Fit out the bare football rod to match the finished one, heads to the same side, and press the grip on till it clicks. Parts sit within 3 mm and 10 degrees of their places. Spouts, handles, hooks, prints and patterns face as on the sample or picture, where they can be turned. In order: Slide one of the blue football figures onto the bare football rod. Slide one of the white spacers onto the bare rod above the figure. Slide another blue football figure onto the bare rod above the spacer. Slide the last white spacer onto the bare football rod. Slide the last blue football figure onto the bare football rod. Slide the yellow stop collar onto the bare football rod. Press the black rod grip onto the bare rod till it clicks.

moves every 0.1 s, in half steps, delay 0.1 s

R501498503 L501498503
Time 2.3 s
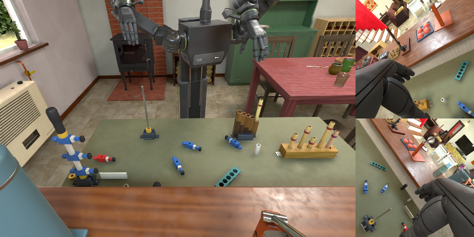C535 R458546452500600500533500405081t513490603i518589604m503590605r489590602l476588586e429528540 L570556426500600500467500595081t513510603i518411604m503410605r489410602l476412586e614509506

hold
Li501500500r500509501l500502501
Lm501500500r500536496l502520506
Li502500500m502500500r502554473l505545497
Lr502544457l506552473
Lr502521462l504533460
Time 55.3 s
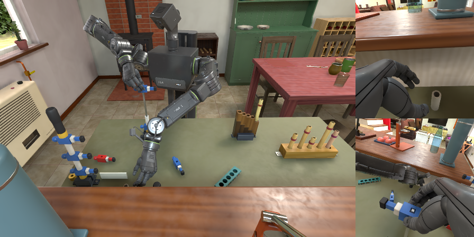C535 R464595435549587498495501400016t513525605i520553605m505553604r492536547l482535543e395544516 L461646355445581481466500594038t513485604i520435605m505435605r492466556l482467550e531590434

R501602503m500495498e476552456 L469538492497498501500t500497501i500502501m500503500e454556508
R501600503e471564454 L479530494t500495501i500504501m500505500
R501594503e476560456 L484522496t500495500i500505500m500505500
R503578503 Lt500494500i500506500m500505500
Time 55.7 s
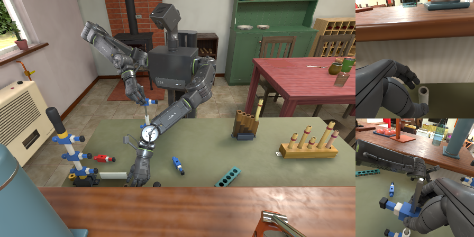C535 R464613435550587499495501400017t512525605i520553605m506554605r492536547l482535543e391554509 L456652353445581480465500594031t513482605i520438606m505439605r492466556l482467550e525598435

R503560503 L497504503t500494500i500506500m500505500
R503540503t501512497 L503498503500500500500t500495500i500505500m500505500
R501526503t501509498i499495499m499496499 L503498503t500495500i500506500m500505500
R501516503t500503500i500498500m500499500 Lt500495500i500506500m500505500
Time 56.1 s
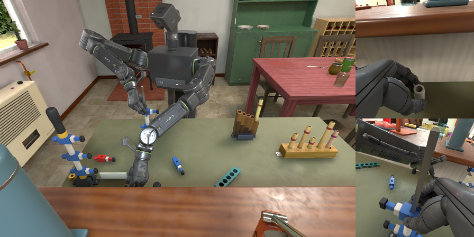C535 R464623435550587499495501400017t512524605i520553605m506554605r492536547l482535543e390559506 L455654353445581480466500594019t513476605i520445606m505445605r492466556l482467550e524599435

R501510503t500499500i500501500m500501500 Lt500495500i500506500m500505500
R501506503t500499500i500501500 Lt500499500i500501500m500506500
Rt500498500i500502500m500502500 Li500501499m500506499
Rt500498500i500502500m500502500 Lt500493498i499505499m500501499
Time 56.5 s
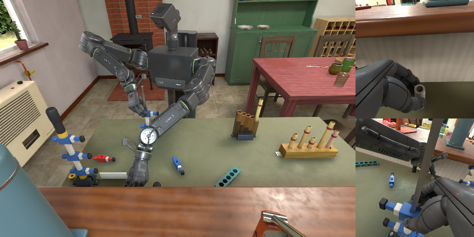C535 R464625436550587498495501400020t512523605i520555606m506555605r492536547l482535543e389560505 L455653353445581480466500594013t513474605i520448606m505449606r492466556l482467550e524599435

Rt500494500i500506500m500506500r500499501l500499501 Lt501488496i499507498m500502498r500500498l501500498
Rt501494500i500507500m500506500l500499503 Lt500488497m500501499
Rr500498505 Lt501489497m500503498r500500497
Rr500499504l501498503 Li499507498m500504498l500500498
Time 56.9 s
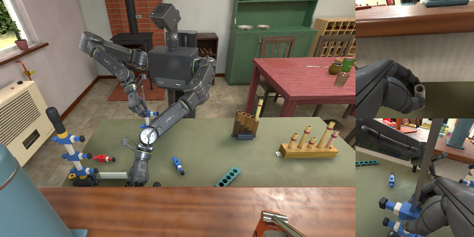C535 R464625436550587499495501400032t512517605i520561606m506561605r492535548l482534545e389560505 L455654353445581480466500594011t512473605i520449606m505450606r492466554l482467549e523599435

R499496502l501499504 L502494505t502490497r500500498
R488484502t500494499i500505499m500506500r500498503e494502510 L504478510500504500500r500500498l500500498
R475470503t500493499i500506499m500507500r500499503e481506525 L508456518500508500500
R457450506t500494500i500505500l500500501e474502544 L514430540500514500500t503490497r500500498l501499498
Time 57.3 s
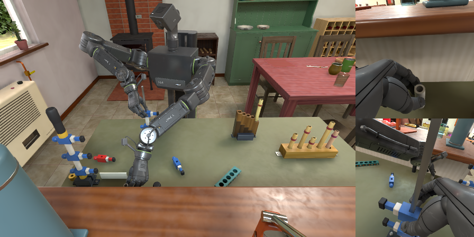C535 R463625435549587499495501400036t513515605i520564605m506563605r492534552l482533549e389560506 L455653353445581480466500594011t512473605i521449606m506449605r492466552l482467547e524598435

R442432511l500500501 L518414563501518498500
R435418517r500500501 L525408583501522498500t503489497i498508498m499505498r500500498l500499498
R435412524 L527410595501524498500t503487496i498508497r500499498e590420506
R437408529r500501501 L528414602501524498500t503486496i498509497m499506498
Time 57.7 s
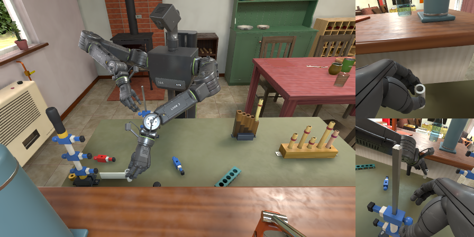C535 R454614437550587498495501400047t513509605i520569605m506569605r492533554l482533550e383560516 L457640362444581485475501597011t512473605i521449606m505450605r492466550l483466545e537586434

R440408532 L530416604501524496500l500499499
R442410533 L531418605501524496500r499499499
R447416531 L531418605501524496500l500499499e574442530
R455430525 L530418604503524497500
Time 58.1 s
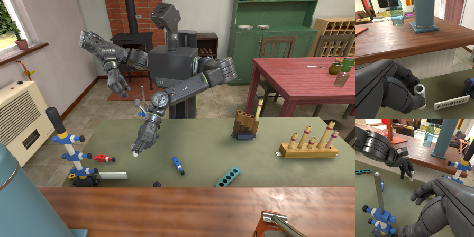C535 R443598442550587498495501400047t513509605i520569605m506569605r492534555l482533550e378562528 L462625380443582493489501599011t513473605i520449606m505450605r492465548l482465543e553574436

R467448519 L530418604503524497500
R480470512 L530418604501526498500r500499499
L528416602501526498500e560462539
L527414599501524496500
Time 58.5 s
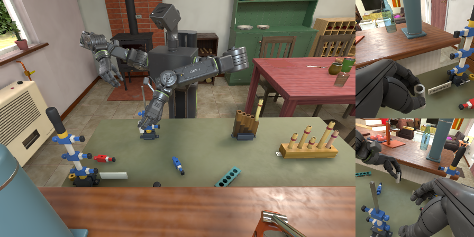C535 R436588445550587498495501400047t513509605i520569605m506569605r492534555l482533550e376564533 L467611398444583501502501600011t513473605i520449606m505450606r491465547l482465543e565565442

R502498501 L525412598501524496500
L524408598501524496500
L521404594501524498500
L517400588501524498500e527470534
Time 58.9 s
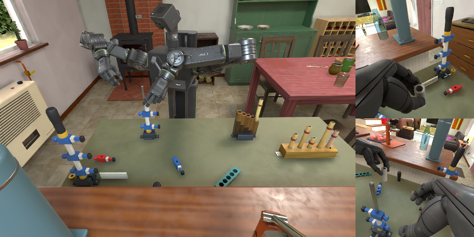C535 R435588445550587499495501400047t513509605i520569605m506569605r492534555l482533550e376564533 L472593417446584509518501598011t513473605i520449606m505450606r491464547l482465543e576558451

L508400583501524498500e513468531
L492416568501522498500
L477438551501518498500
L477466530
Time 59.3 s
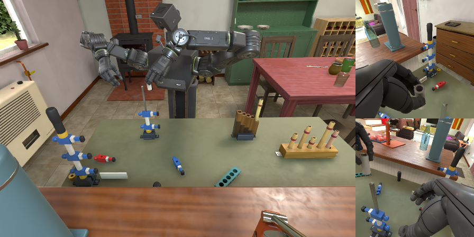C535 R436588445550587498495501400047t513509605i520569605m506569605r492534555l482533550e376564533 L473579429449584515529501596011t513473605i520449606m505450606r491464547l482465543e578554455

L488484515
L498494506500502500500
hold
hold
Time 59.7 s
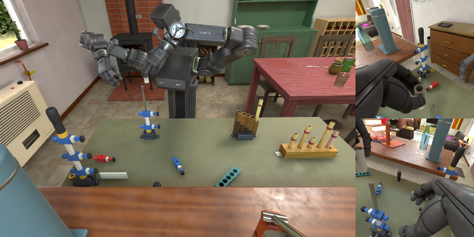C535 R435588445550587499495501400047t513509605i520569605m506569605r492534555l482533550e376564533 L470575433450585518534500594011t513473605i520449606m505450606r491464547l482465543e575552455

L491500505499500502500
L481504510499500504500
L473510513499500508500
L473514513498500510500
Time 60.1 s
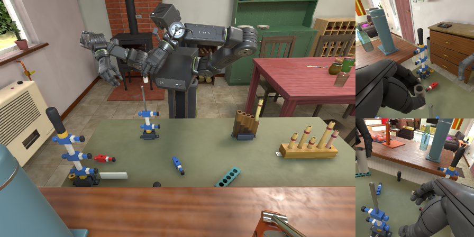C535 R435588445550587498495501400047t513509605i520569605m506569605r492534555l482533550e376564533 L468575434449584517534501594011t513473605i520449606m505450606r491464547l482465543e573552455

L481518510
L491520507
L499518504
L502516501
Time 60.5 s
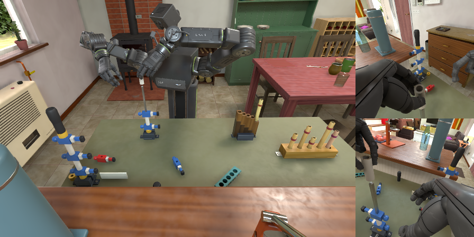C535 R435588445550587498495501400047t513509605i520569605m506569605r492534555l482533550e376564533 L465578435446582517534503594011t513473605i520449606m505450606r491464547l482465543e572552454

L502514501
L502514501e500500500
L501514503
L501512503
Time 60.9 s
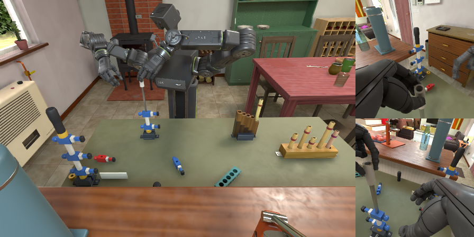C535 R435588445550587498495501400047t513509605i520569605m506569605r492534555l482533550e376564533 L465581435446582517534503594011t513473605i520449606m505450606r491464547l482465543e573553453

L503510503
hold
hold
hold
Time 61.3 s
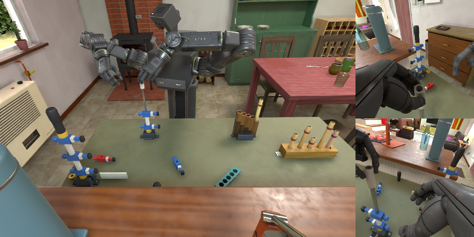C535 R435588445550587498495501400047t513509605i520569605m506569605r492534555l482533550e376564533 L465583435446582517534503594011t513473605i520449606m505450606r491464547l482465543e573553453

hold
L502518501
L502542501
L502572501
L501588503e497524480
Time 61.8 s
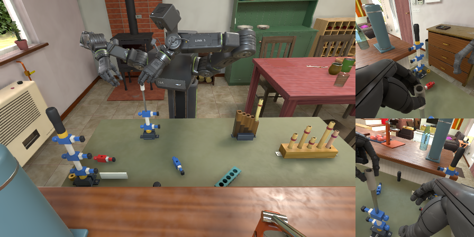C535 R435588445550587498495501400047t513509605i520569605m506569605r492534555l482533550e376564533 L465587435446582517534503594011t513473605i520449606m505450606r491464547l482465543e573555452

L501600503e494528476
L501598503e493532476
L501584503e493534476
L503566503e493530480
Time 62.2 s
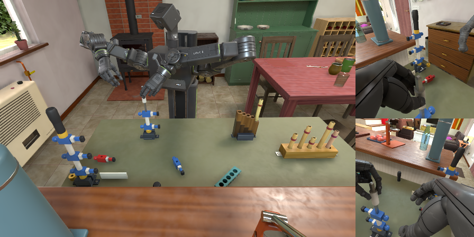C535 R435588445550587498495501400047t513509605i520569605m506569605r492534555l482533550e376564533 L465604435446582517534503594011t513473605i520449606m505450606r491464547l482465543e572560448

L503544503e495520485
L501528503t502490498i499507498m500504498
L502516501t501497499i500503499m500502499
L502512501t500501500i500499500m500499500
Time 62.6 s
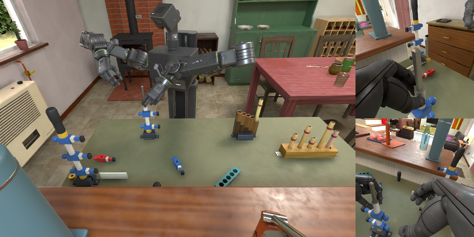C535 R436588445550587498495501400047t513509605i520569605m506569605r492534555l482533550e376564533 L465612435446582517534503594011t512473605i520449606m505450605r491464547l482465543e571563446

L502506501i500498500m500498500
Lt500501500i499498500m500497500
Lt500502500i500498500m500497500
Lt500505500i500495500m500494500r500501501l500501501
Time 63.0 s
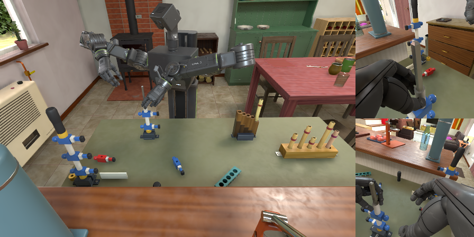C535 R435588445550587498495501400047t513509605i520569605m506569605r492534555l482533550e376564533 L465614435446582517534503594015t512475605i520446606m505448605r491464547l482465543e571564445

Lt500507499i500493499m500492500l500500502
Lr500501505l500502504
Lr500501504l500501502
L504498500i500499500l501501504
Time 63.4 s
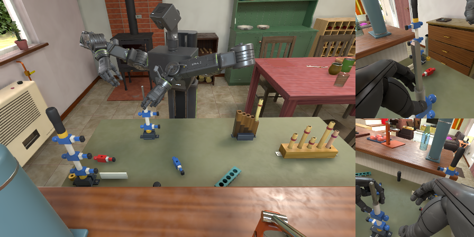C535 R435588445550587498495501400047t513509605i520569605m506569605r492534555l482533550e376564533 L465614435446582517534503594029t512481604i520440605m505440605r492465550l482466546e571564445

L517494490500506500500t500506500i500495500m500494500r500502503l501501503
L534492473499514497500t500507500i500494500m500493500r500501503l501501503
L553500443499522497500r500500502
L566512421500530496500i500497500r500500501l500500501
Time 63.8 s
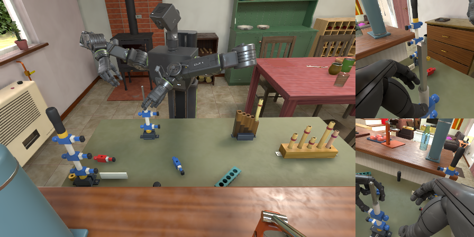C535 R435588445550587498495501400047t513509605i520569605m506569605r492534555l482533550e376564533 L467613433447583519537503593038t512486604i520436605m505435605r492467554l482467549e574564446

L570526405500534496500r500499501
L570536399498536495500
L567542395495536496500
L565546397495538496500
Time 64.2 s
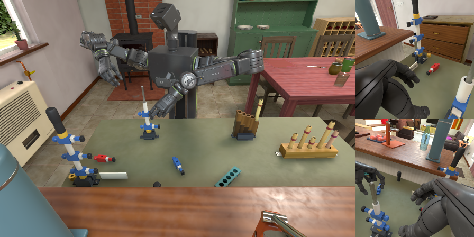C535 R436588445550587498495501400047t513509605i520569605m506569605r492534555l482533550e376564533 L480618416455584530556501583043t512488604i520433605m505433605r492466555l482467550e584575447

L564550398495538496500
L563554400495538496500
L561556401495538496500
L558560403495538496500
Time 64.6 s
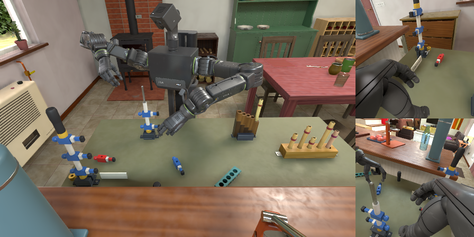C535 R436588445549587498495501400047t513509605i520569605m506569605r492534555l482533550e376564533 L491626399463586536572501570043t512489604i520433605m505433605r492466555l482467550e584585444

L555564406495536496500e427548462
L551568415495534496500
L538566436495530496500
L524560460495524496500
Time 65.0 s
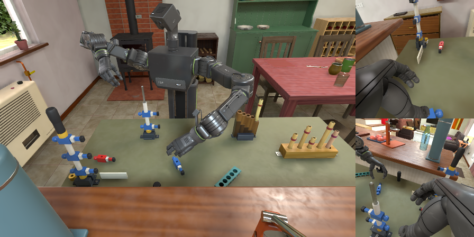C535 R436588445549587498495501400047t513509605i520569605m506569605r492534555l482533550e376564533 L501637383474587542585500552043t512489604i520433605m505433605r492466555l482467550e572595438

L512540481494516498500
hold
hold
hold
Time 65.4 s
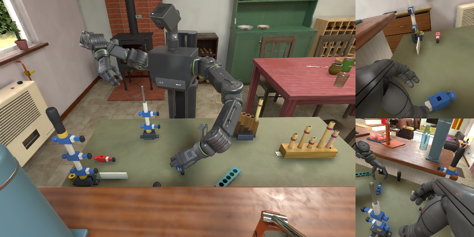C535 R436588445549587498495501400047t513509605i520569605m506569605r492534555l482533550e376564533 L504645377480588543591501542043t512489604i520433605m505433605r492466555l482467550e563600435

hold
L494510515
L489522528
L485536537
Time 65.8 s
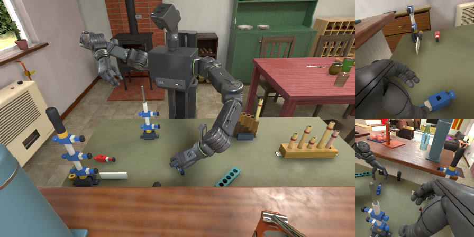C535 R435588445550587499495501400047t513509605i520569605m506569605r492534555l482533550e376564533 L503647379480588542591500542043t512489604i520433605m505433605r492466555l482467550e564601435

L484544539
L486546535
L489542528t500497501i500503500m500503500e509512504
L492534520t500495501i500505500m500505500
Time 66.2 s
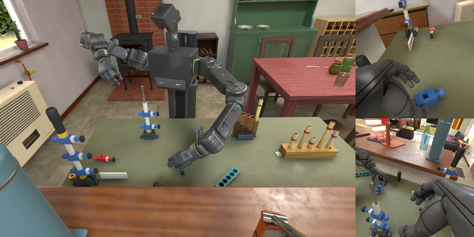C535 R436588445550587498495501400047t513509605i520569605m506569605r492534555l482533550e376564533 L501654384480588542591500542043t512489604i520433605m505433605r492466555l482467550e568603436

L494524515i500505500m500505500
L498514510t500495500i500505500m500505500
L500506506t500495500i500505500m501505500
Lt500495500i500505500m501505500
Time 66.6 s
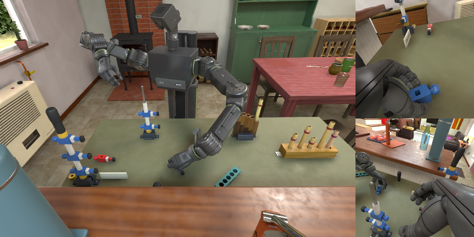C535 R436588445549587498495501400047t513509605i520569605m506569605r492534555l482533550e376564533 L500659386480588542591500542030t512482605i520440605m505440605r492466555l482467550e569604437

Lt500495500i500505500m500505500
Lt500494500i500505500m500506500
Lt500494500i500505500m500506500
Lt500494500i500505500m500506500
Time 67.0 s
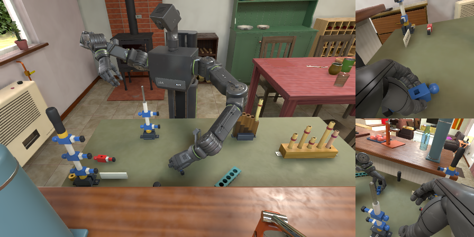C535 R436588445549587498495501400047t513509605i520569605m506569605r492534555l482533550e376564533 L500659386480588542591500542019t512477605i520445606m506446606r492466555l482467550e569604437

Lt500495499i500502500m500502499
Lt501488496i499504498m499504497r500500499l500500499
Lt502481493i498507497m499507496r500500497l501500498
Lt502480493i498509497m499509496
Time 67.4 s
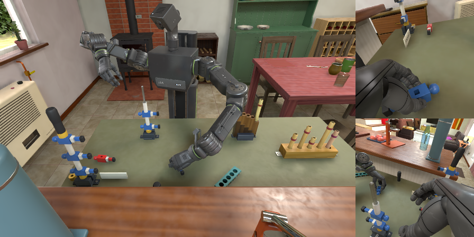C535 R436588445549587498495501400047t513509605i520569605m506569605r492534555l482533550e376564533 L500659386480588542591500542017t512475605i520446605m505446605r492466554l482467549e569604437

R498502499e503494499 L501494503500498500500m500510496l501500498
R487514489500506500500 L500476504500492500500t502482494i499510497r500500498l501500498
R476530473500512500500 L499454508500486500500r500500498
R461552458500518500500 L495424517500476500500
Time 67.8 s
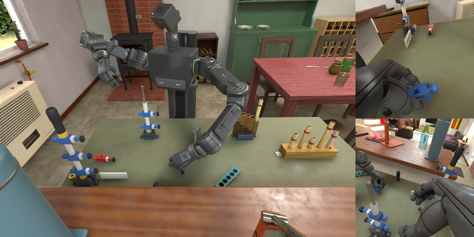C535 R434590443550587497492501400047t513509605i520569605m506569605r492534555l482533550e376563533 L500655387479588541589500546016t513475605i520446605m506446605r492466551l483467546e571602438

R448570447499524502500 L491402529500468500500r500500498l500500498
R437582441499528502500 L486388542500462500500e559426530
R433584437499530502500 L482384551500460500500e550420531
R430580431499530502500e499522459 L477384558502460501500t501482494r500499498l500499499e542420534
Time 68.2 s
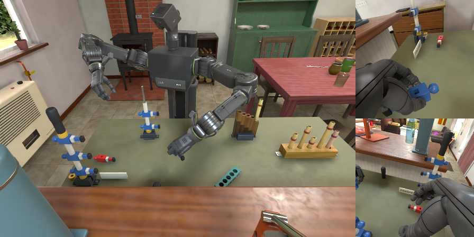C535 R424603432548587490477502403047t513509605i520569605m506569605r492534555l482533550e376566529 L497637392471589535577500564016t513475605i520446605m506446605r492466549l483467545e582590442

R428574426499532502500e502524451 L476386561501460503500e534424535
R426570421499532502500e508522443 L473388567502460501500
R426564417499532504500 L473390569502460501500
R424560414499532504500e514530432 L470390570502460501500t502482494r499499499l500499499
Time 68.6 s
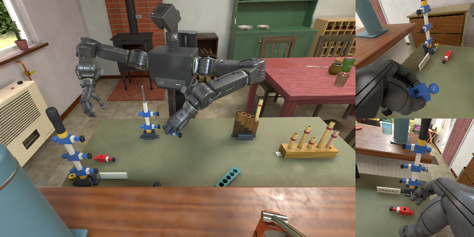C535 R411616418545587482460502408047t513509605i520569605m506569605r492534555l482533550e377570520 L492618403463589527559500580016t512475605i520446605m506446605r492465548l482466544e587576449

R425558412499532504500e518534428 L467394571502460501500
R426558410499532502500e525536422 L465396572500460500500
R428556409497532501500e533532416 L464396574500458500500
R433558409497532501500e541536413 L464398574500458500500
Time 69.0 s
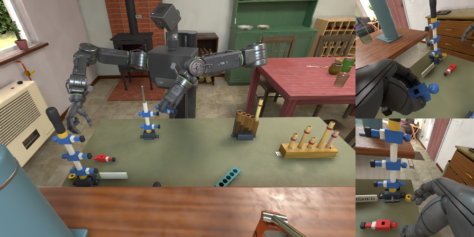C535 R399625404541588476446502416047t513509605i520569605m506569605r492534555l482533550e379575510 L487601413458589519541500591016t512475605i520446605m506446605r491465547l482465543e587566453

R436560408497530503500e549544410 L462400575502458501500
R441568410499530504500e558554407 L455404575502460501500
R449572417499530504500 L450410573502462501500
R468572435499528502500 L445432562499466502500
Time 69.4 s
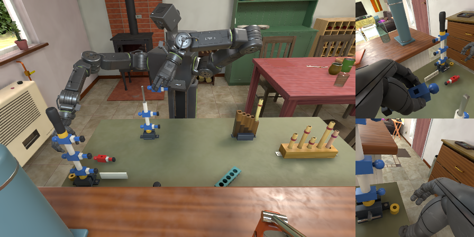C535 R387638386535588468430501428047t513509605i520569605m506569605r492534555l482533550e389585492 L478582427454589506514500599016t512475605i520446605m506446605r491465547l482465543e577547461

R483564457499522502500 L447456548499474502500
R494542476497514501500 L465478529500484500500
L484490513
hold
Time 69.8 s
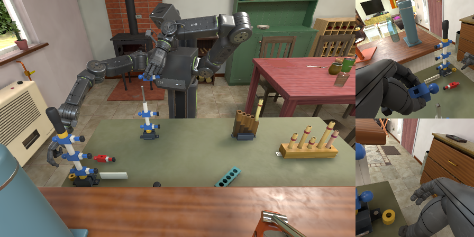C535 R384647380531588464424501435047t513509605i520569605m506569605r492534555l482533550e395592485 L471577433454589500501500600016t512475605i520446605m506446605r491465547l482465543e568539465

R504500501499502502500
hold
hold
hold
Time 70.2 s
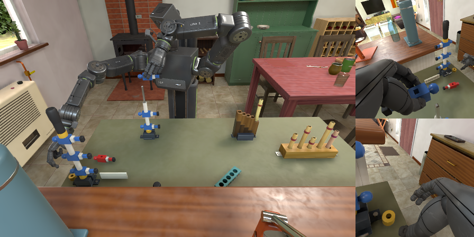C535 R384647380530588464423500436047t513509605i520569605m506569605r492534555l482533550e396592484 L471577433453588501502500600016t512475605i520446605m506446605r491465547l482465543e568539464

L491500507
L479502509
L469508513497500501500
L464516514
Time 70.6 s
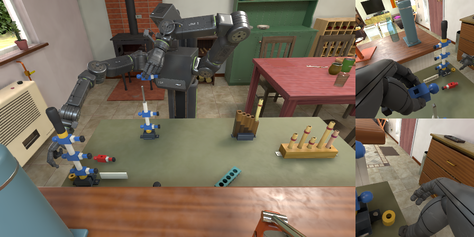C535 R384647380530588464423500436047t513509605i520569605m506569605r492534555l482533550e396592484 L469577434453588501502500600016t512475605i520446605m506446605r491465547l482465543e567539464

R501498503 L471524512
L479528509
L491528507e484498498
L496524505
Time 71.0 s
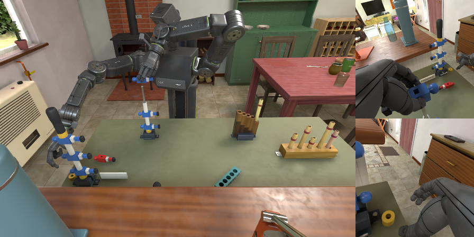C535 R384647380530588464423500436047t513509605i520569605m506569605r492534555l482533550e396592484 L464582435453588500501501600016t512475605i520446605m506446605r491465547l482465543e561537463

L501518503
L502516501
L502514501
L501514503
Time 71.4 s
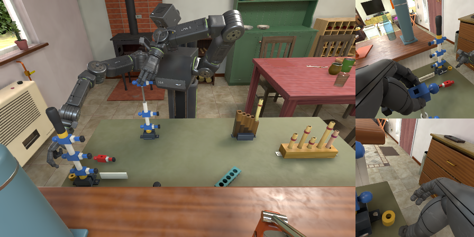C535 R384647380530588464423500436047t513509605i520569605m506569605r492534555l482533550e396592484 L463585436453588500502501600016t512475605i520446605m506446605r491465547l482465543e560538463

L501514503
L501512503
L501508503
hold
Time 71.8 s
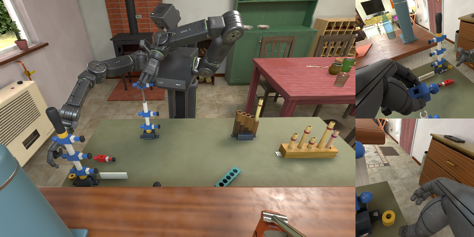C535 R384647380530588464423500436047t513509605i520569605m506569605r492534555l482533550e396592484 L463587436453588500502501600016t512475605i520446605m506446605r491465547l482465543e560538462

hold
hold
R510508491 L501516503
R521520480 L501536503t502485495i499508497m499508497r500499499
R528534472 L502558501
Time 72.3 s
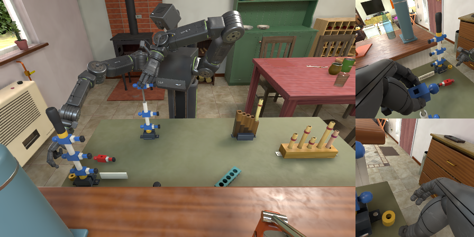C535 R385648379530588464423500436047t513509605i520569605m506569605r492534555l482533550e398593483 L463589436453588499501501600016t512475604i520446605m506446605r491465547l482465543e559538462

R528542472 L501568503t502486496i499508498e481510482
R525544475 L501564503t502486496i499507498m500507497e481510484
R520540482t500502500i500497500m500497500 L501554503t502487496m500507498
R514532486t500504500i500495500m500495500 L501538503
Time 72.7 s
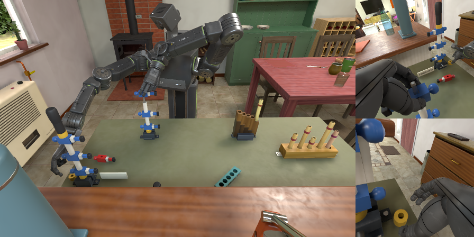C535 R389654374530588464423500436047t513509605i520569605m506569605r492534555l482533550e404599478 L463599436453588500501501600016t512475605i520446605m505446605r491464547l482465543e557540460

R509522493t500504500i500495500 L501526503t501490497i499505498m500505498
R507514498t500504500i500495500m500495500 L501516503t500496499i500502499m500502499
Rt500505500i500495500m500495500 L501512503t500501500i500499500m500499500
Ri500495500m500495500 Lt500501500i500499500m500499500
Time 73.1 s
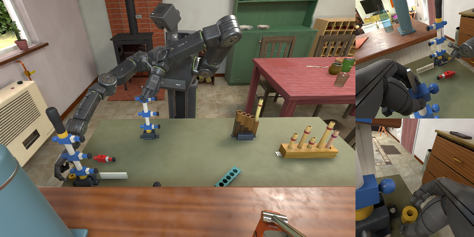C535 R391660371530588464423500436037t513514605i520562605m506563605r492534555l482533550e410606475 L464605435453588500502501600018t512476605i520446605m506446605r491464547l482465543e556541457

Rt500505500i500495500m500495500 Lt500502500i500498500m500498500
Rt500505500i500494500m500495500 Lt500502500i500498500m500498500
Rt500505500i500494500m500495500 Lt500506500i500494500m500494500r500501501l500500501
Rt500505500i500494500m499495500 Lt500507500i500494500m500493500l501502502
